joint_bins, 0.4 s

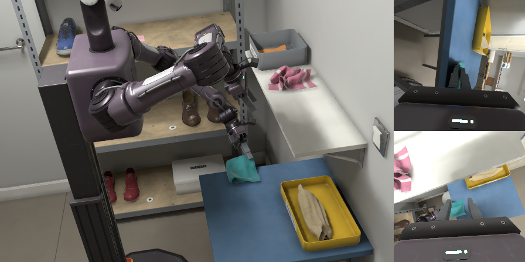R joints 117 15 -104 106 -77 -5 15, 510 -7 380, 47 0 -88, -22 -97 -11, 39. L joints 41 44 -81 67 -19 33 -61, 519 123 44, 26 -83 -49, 6 -49 87, 4. Torso joints 857. Base. Camera 240 -1318 1207, 4 82 -57, 99 -12 -9

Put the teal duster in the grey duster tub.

128 128 128 128 128 128 128 91 151 157 124 198 97 47 140 0 128 128 128 128
